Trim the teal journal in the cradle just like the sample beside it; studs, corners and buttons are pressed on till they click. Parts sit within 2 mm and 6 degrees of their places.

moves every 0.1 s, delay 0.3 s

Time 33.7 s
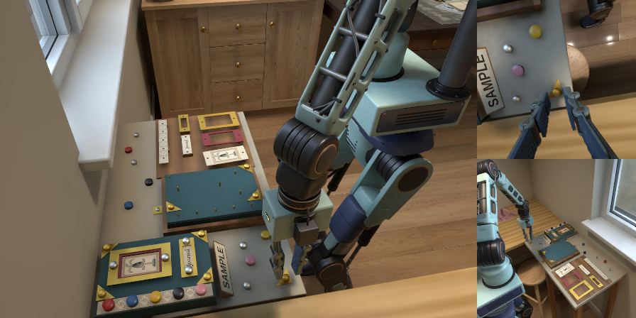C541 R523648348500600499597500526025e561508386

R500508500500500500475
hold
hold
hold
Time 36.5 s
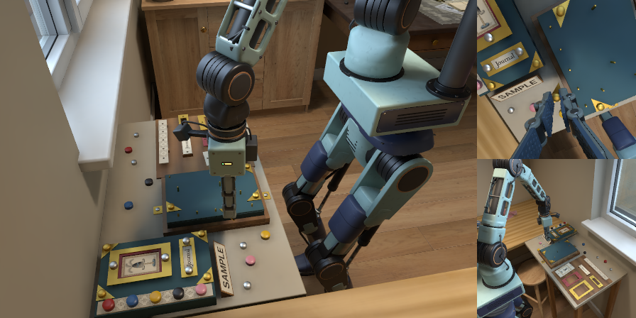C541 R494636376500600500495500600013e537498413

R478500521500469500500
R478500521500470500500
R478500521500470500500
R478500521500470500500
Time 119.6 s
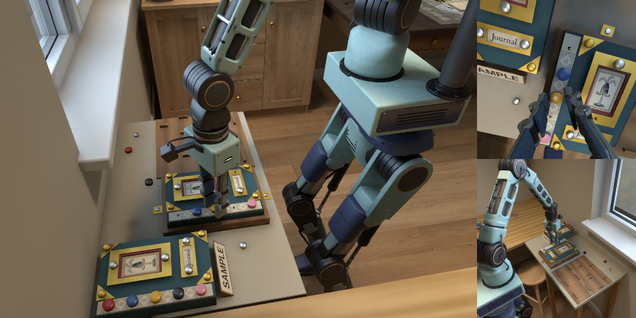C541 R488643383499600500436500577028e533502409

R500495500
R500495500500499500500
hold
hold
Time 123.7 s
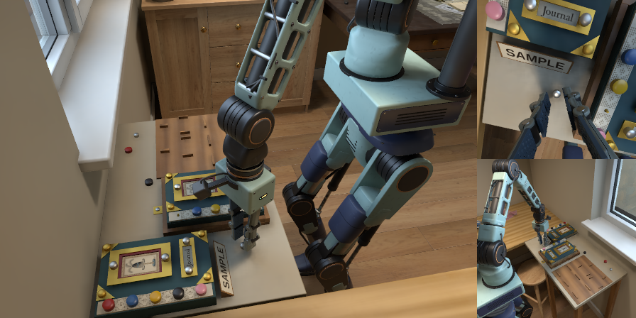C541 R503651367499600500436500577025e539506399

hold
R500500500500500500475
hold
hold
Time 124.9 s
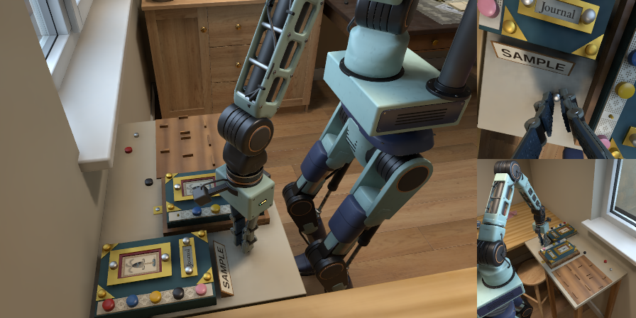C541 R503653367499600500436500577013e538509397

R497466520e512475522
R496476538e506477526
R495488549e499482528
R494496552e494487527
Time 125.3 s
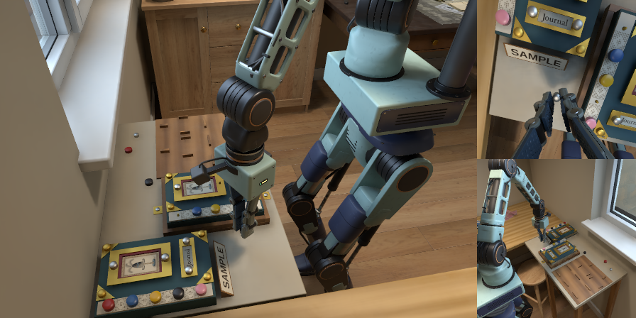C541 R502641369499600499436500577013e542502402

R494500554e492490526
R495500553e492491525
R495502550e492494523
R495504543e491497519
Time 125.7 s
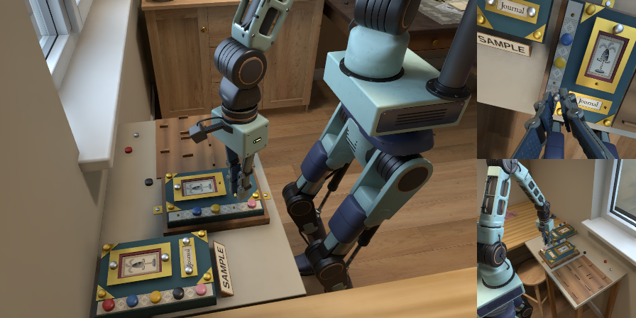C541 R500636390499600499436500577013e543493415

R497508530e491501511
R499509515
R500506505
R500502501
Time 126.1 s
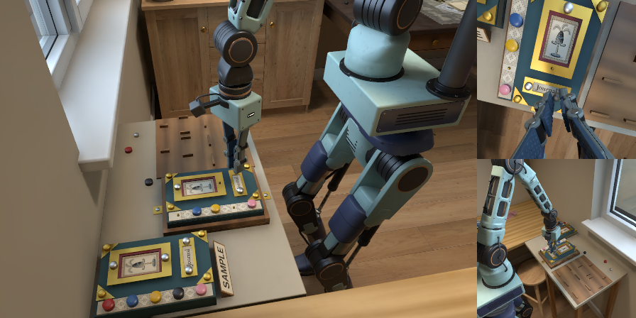C541 R498637411499600499436500577013e539490425

hold
hold
R499502500
R499504500
R500506500
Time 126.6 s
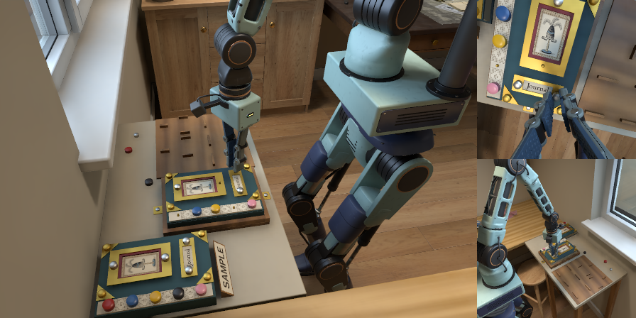C541 R498639413499600500436499577013e537491426

R500507500
R500508500
R500508500
R500511500
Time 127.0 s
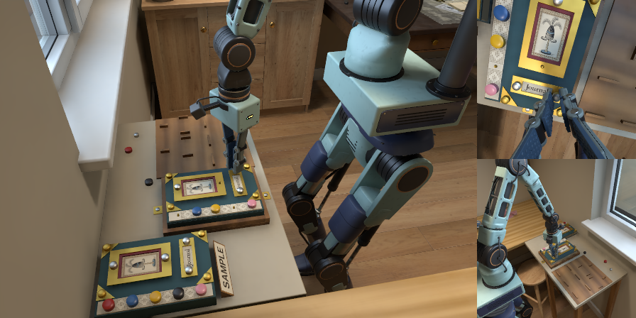C541 R498641413499600500436500577013e535492426

R500515500
R500516500
hold
hold
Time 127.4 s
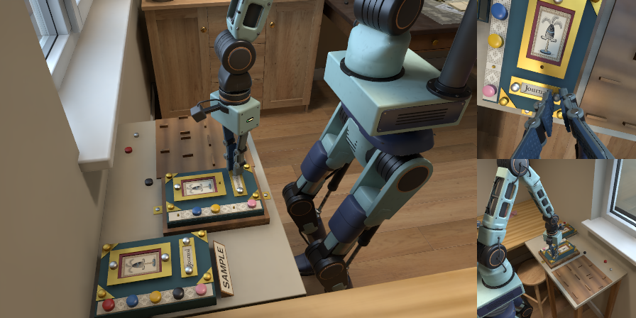C541 R498642413499600500436500577013e534493425

R500508500
R500501500500500499510
R500500500500500499508
hold
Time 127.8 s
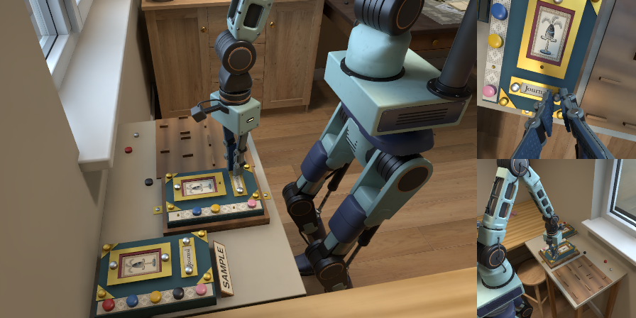C541 R498642413499600500436500577013e534493425

hold
R500498500
R499492501
R496487503500500501500
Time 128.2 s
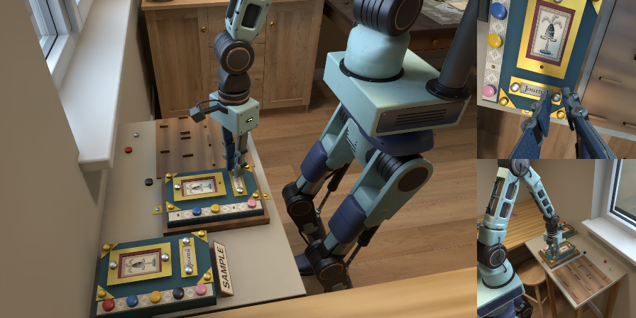C541 R498643413500600500436500577021e534493426

R484485511499503503500
R471486521497506505504
R461492528496508507500
R456497531496509508500
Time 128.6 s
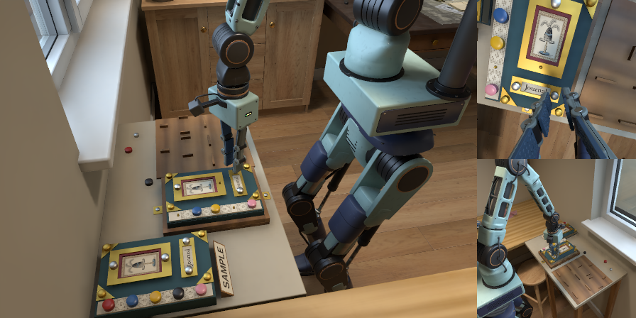C541 R497639414498600499436499577021e536491427

R454500532497509508500
R453500532497510508500
R455501532496510508500
R455500532496509508500
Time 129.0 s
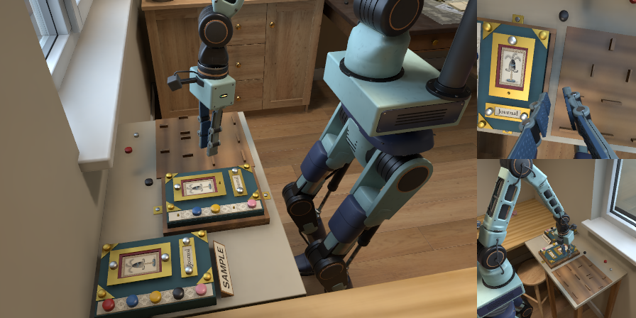C541 R479635427488599495447498585025e533490436

R455500532497509508500
R454500532497510509500
R455500531496509509500
R454500533496509509500
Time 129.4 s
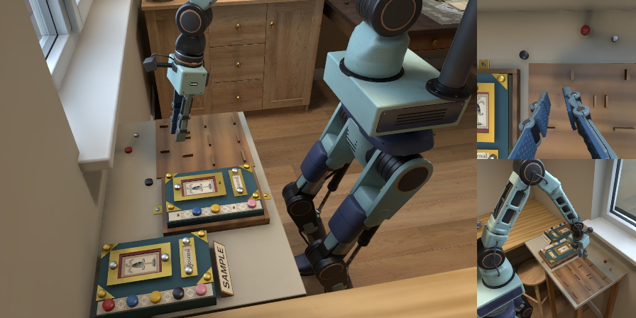C541 R460635441476597492460497591025e526494448

R454501533496509508500
R456504530496510508500
R466515524497508507500
R477526516498504505500
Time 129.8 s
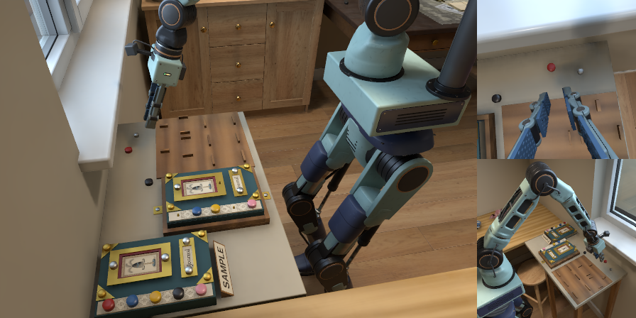C541 R440635456463593492473498596025e519499460

R489527508499502503500
R497520502
R500509498
R500503499
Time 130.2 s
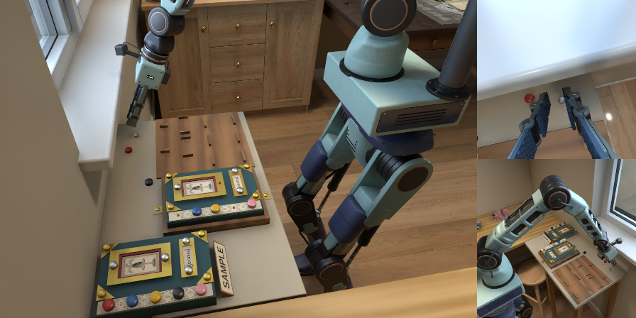C541 R428641465456589492482500598025e512509471

hold
hold
R501502500
R501506500
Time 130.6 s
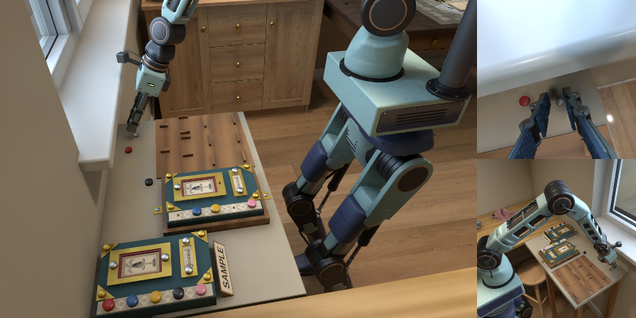C541 R427647466454589492483500599025e509513474

R500511500
R500513500
R500511500
R500507500
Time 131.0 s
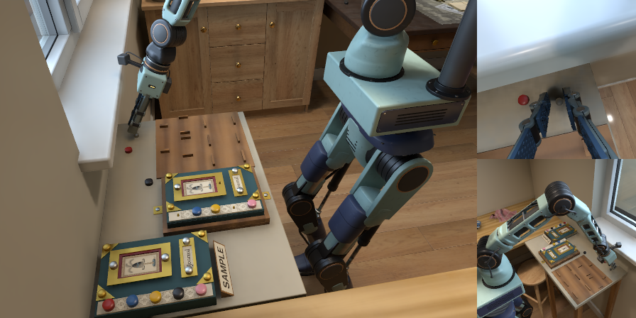C541 R427649465454589492483500599025e509514474

R500504500
hold
hold
R501500500500500500475
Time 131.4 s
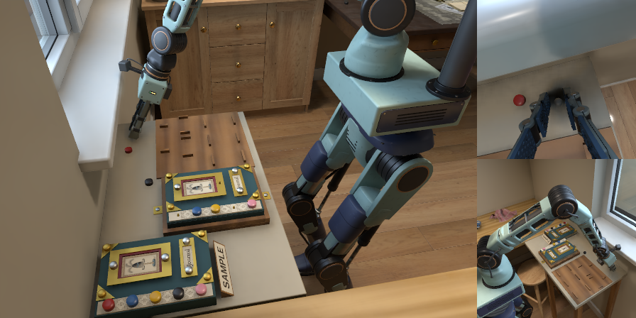C541 R427653465454589492483500599025e507517475

hold
hold
hold
hold
hold
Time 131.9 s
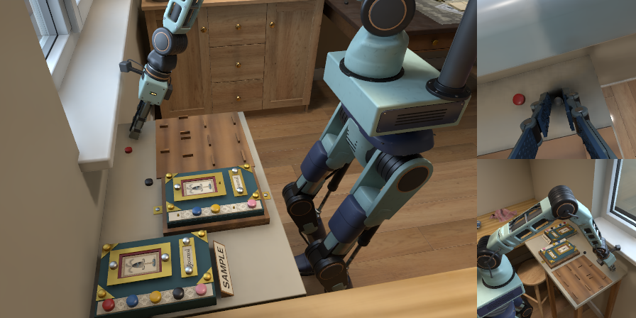C541 R427653465454589492483500599017e507518475

R500499500
R500494500
R500486500
R500474500
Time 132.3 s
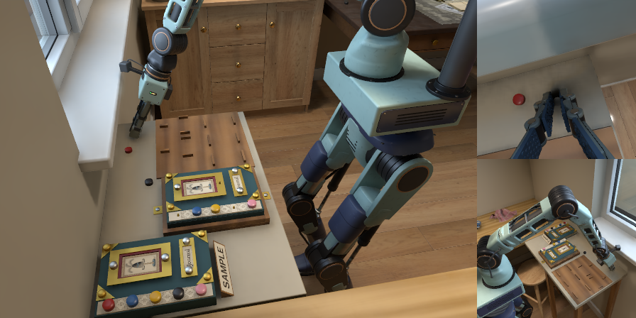C541 R427653465454589492483500599013e507518475

R503464497
R513465487
R525475476
R533487468
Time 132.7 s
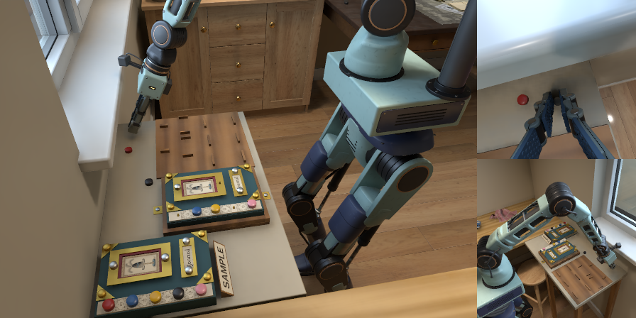C541 R427649465454589492483500599013e510513474

R536495465
R536500465
R537501464500500499500
R537500464
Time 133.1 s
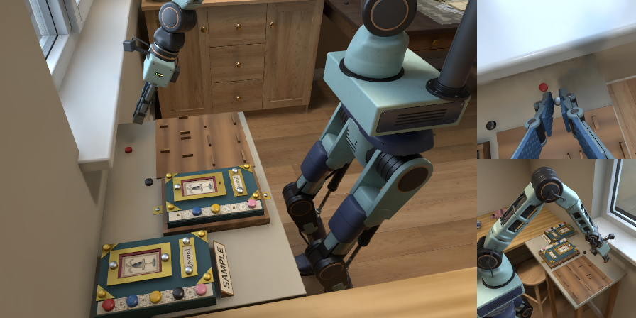C541 R436635456454588492483500599013e518501466

R537500465e511490480
R537500465e510491481
R537500464e510492479
R537501464e511494476
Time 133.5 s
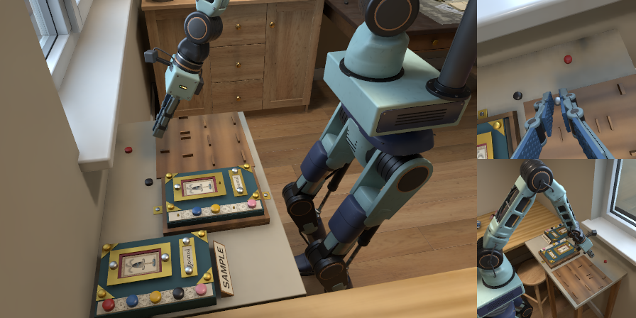C541 R450635442454588492483500599013e523496457

R537501464e512495475
R537500464e512495475
R536500465
R533501468
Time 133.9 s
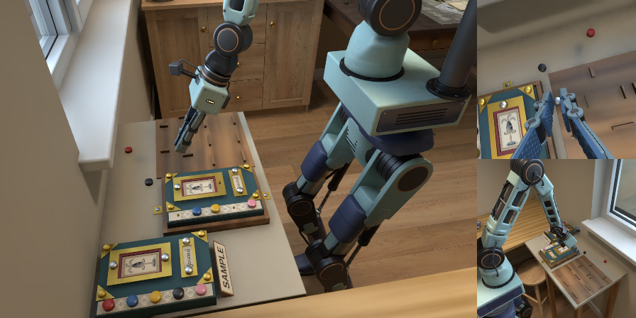C541 R468635424454589492483500599013e528492448

R529503472
R521505480
R512507489
R504505496
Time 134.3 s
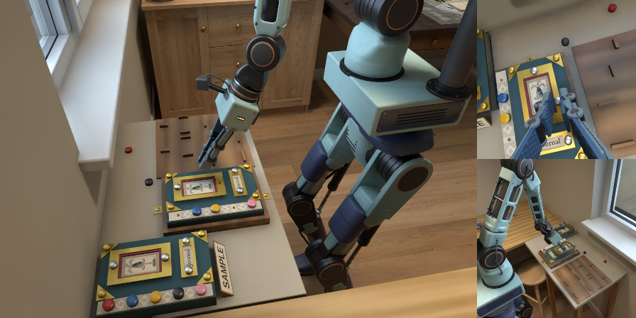C541 R483636409454589492483500599013e533490437

hold
R500500500
hold
hold
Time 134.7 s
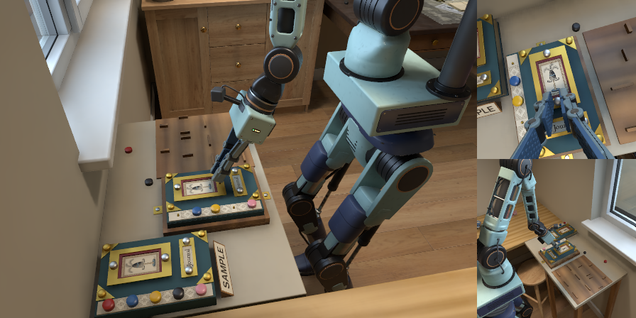C541 R490638403454589492483500599013e532492432

R501502500
R501505499
R500507499
R500508500
R499507500
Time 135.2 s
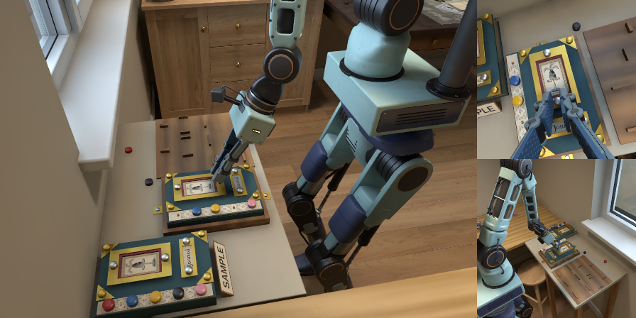C541 R490638403455589492483500599013e532492432

R499507499
R498511499
R497515499
R497515499
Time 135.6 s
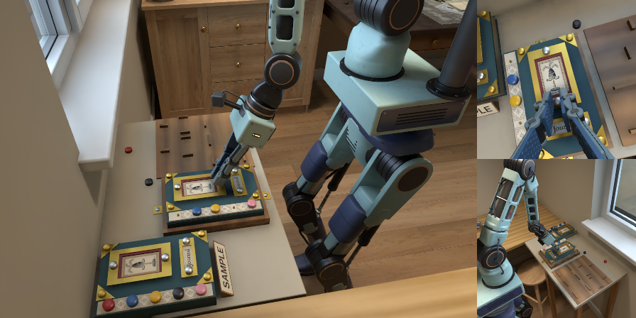C541 R490641403454588492483500599013e529494431

hold
hold
hold
R499505499
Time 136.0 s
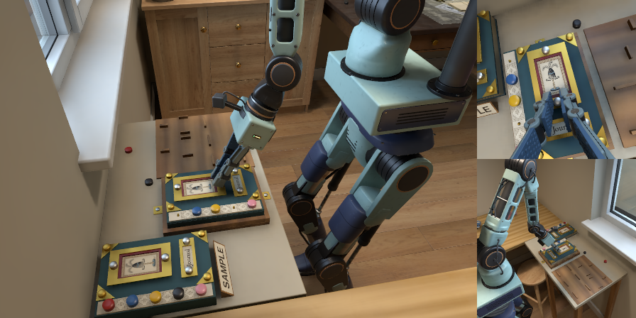C541 R490641403454588492483500599014e528495431

R500499499500500499510
R501498499500500499508
hold
R500499500
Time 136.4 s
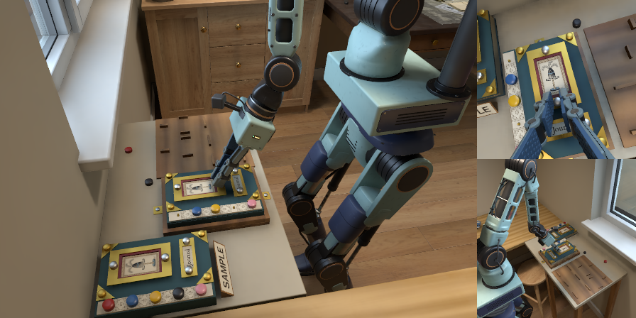C541 R489642403454589492483500599013e528495431

R499499500
R499496501
R499494501501500499500
R500496501502500494500
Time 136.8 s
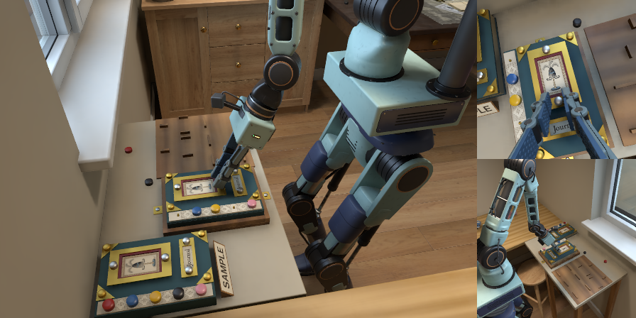C541 R490641403455589492483500599021e529494431

R501499501502500490500
R502502503503500490500
R501501501502500492500
R497499496500500495500e510500486
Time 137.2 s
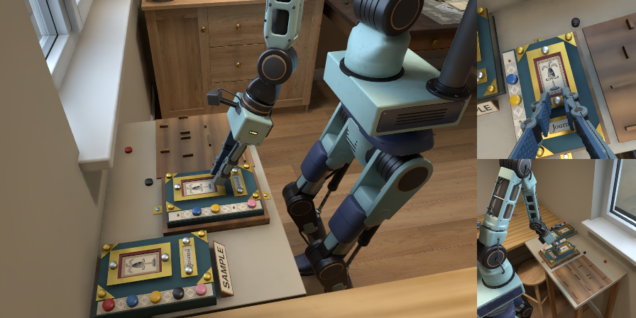C541 R489639403460591493483500599021e532492430

R495500496500500497500e488502513
R498501500501500495500e472504538
R500499502502500491500e468506549
R501498500502499487500
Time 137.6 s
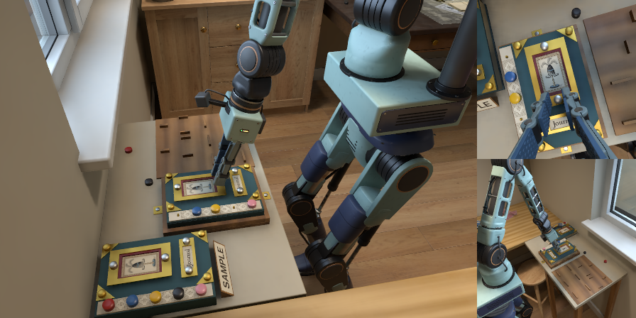C541 R489639403470595495483500599021e539491423

R502500499502499485500
R501500499502500486500
R501500499501500489500
R501500499501499493500
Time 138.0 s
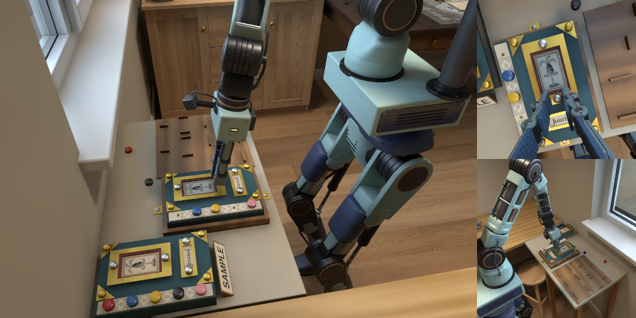C541 R489639403484599498483500599021e526494441

R501501500501499496500
R501501500500500498500
R500500500
hold
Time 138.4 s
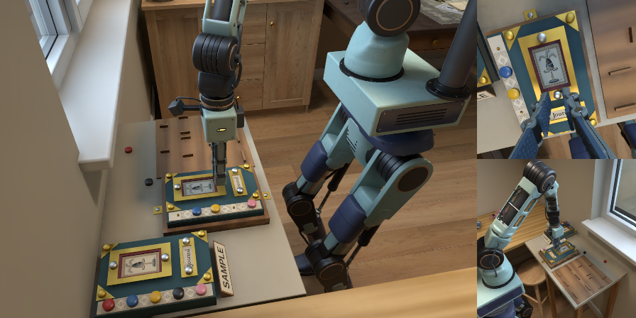C541 R489639403498600500482500598021e518500451

R500500500500500500479
hold
hold
hold
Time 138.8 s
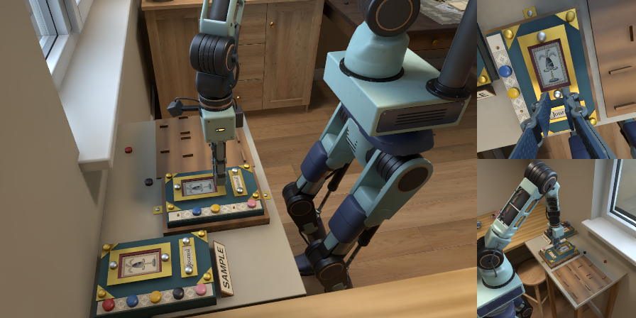C541 R490639403500600500482500598021e517501452

hold
hold
R500502500
R500507500
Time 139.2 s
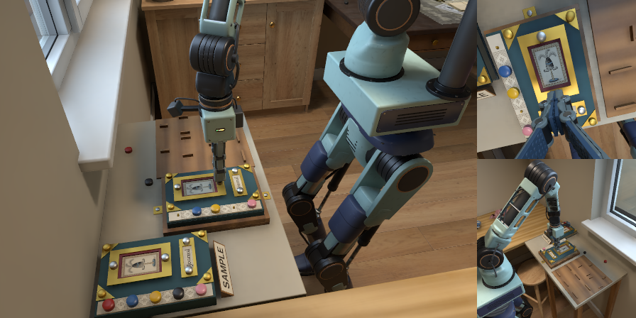C541 R490639403500600500482500598000e517501452

R499511500
R499513500
R499516500
R499517500
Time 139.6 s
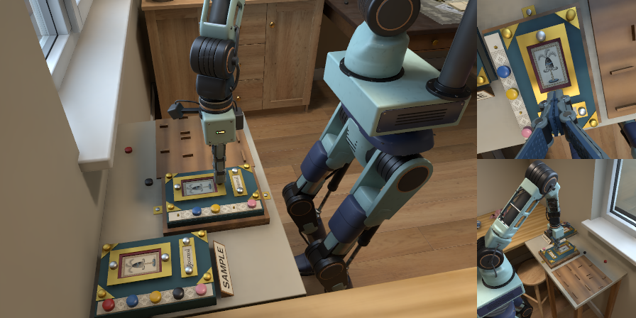C541 R490640403500600500482500598000e516502451

hold
hold
R499507500
R499498500
R496491502500500500500
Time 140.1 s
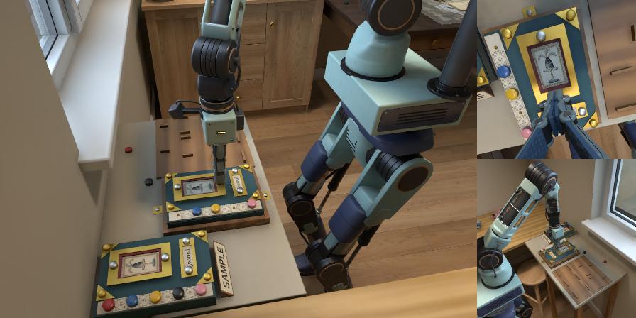C541 R490641403499600500482500598000e516502451

R492487506500500501531
R480489514499500505500
R467494522498500509500e509490508
R459497529498500511500
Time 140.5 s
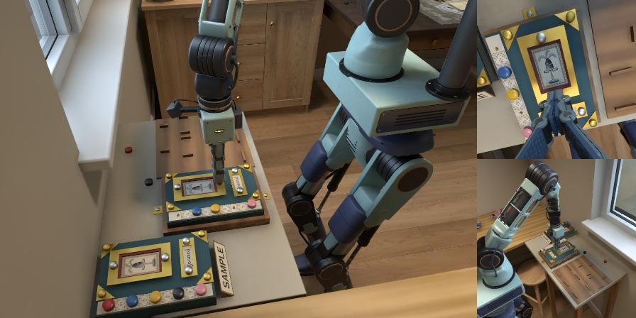C541 R489639403500600500482500598000e517502453

R455498531498500512500
R454500532498500512500
R453500532498500512500
R454500531498500512500
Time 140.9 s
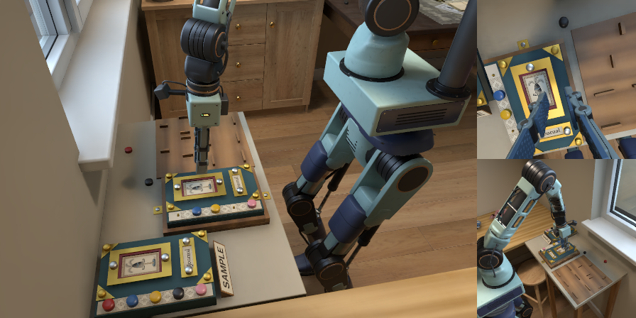C541 R476636412488599498482500598031e520498457

R454500531498500513500e498502499
R455500531498500512500e497503494
R453499531498500512500
R454501531498501512500
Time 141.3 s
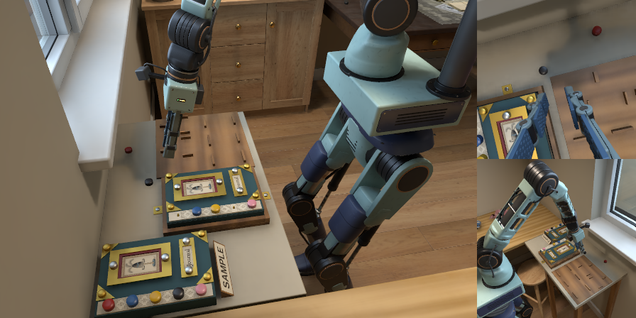C541 R459636425473596495482500598031e519499462

R457503530498501512500
R465512523498500510500e484519450
R472521516499500507500e480528462
R484525511500501504500e482526473
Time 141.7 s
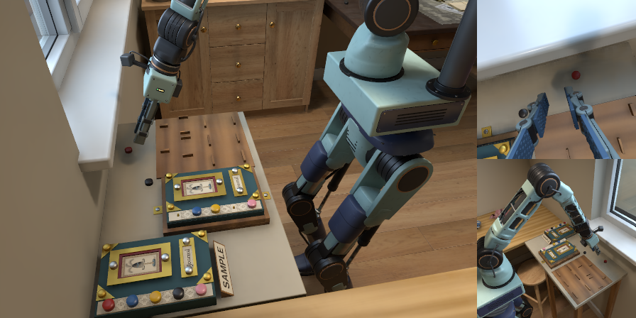C541 R437636441455589492483500598031e517502459

R494520503e489519480
R499510499e496509487
Re499503493
hold
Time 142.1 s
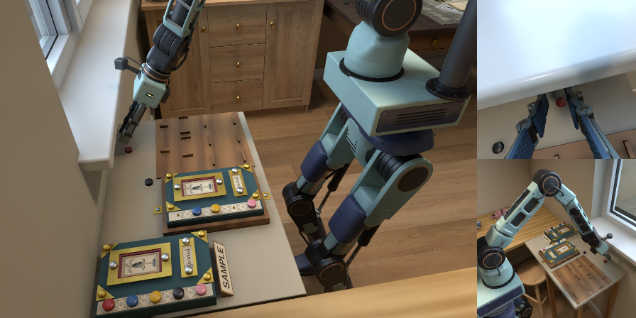C541 R426644448447584490482501598031e509511444

hold
R501503500
R501506500
R500511500
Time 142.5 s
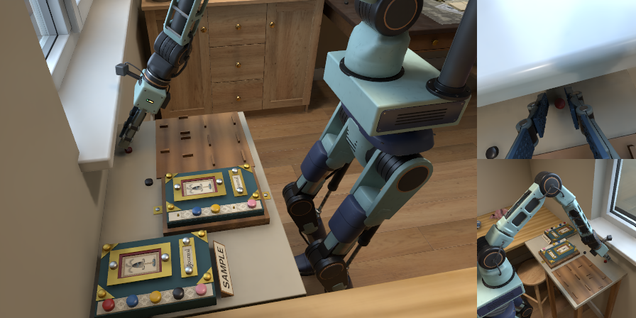C541 R425647448446584490483500598031e508514441

R500513500
R500511500
R500507500
R500504500
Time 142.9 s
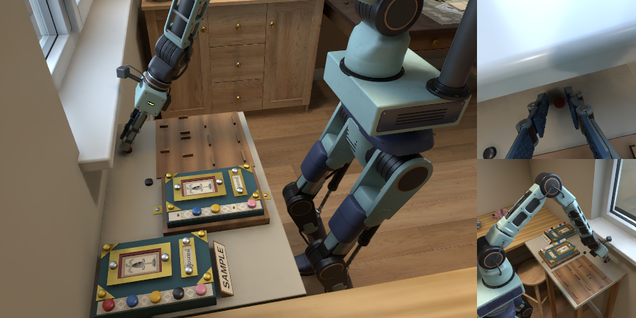C541 R426649448446584490483500599031e506516440

hold
hold
R500500500501500500469
hold
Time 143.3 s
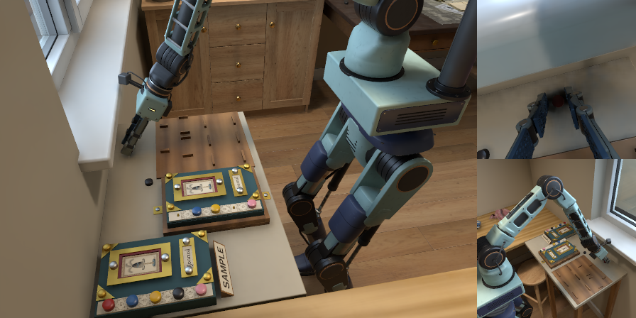C541 R426653448446584490483500598031e505519438

R500500500500500500500
hold
hold
hold
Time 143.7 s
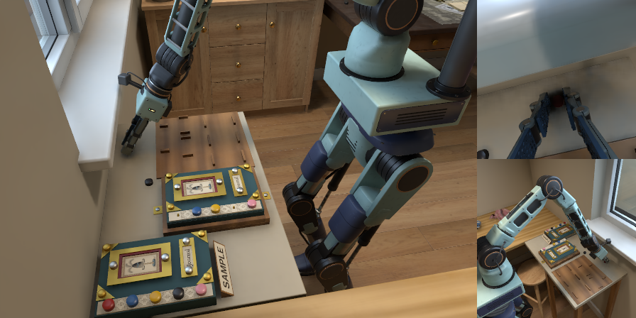C541 R426653448446584491483499598020e505519437

R500499500
R500493500
R500485500e506488509
R501472498e513476515
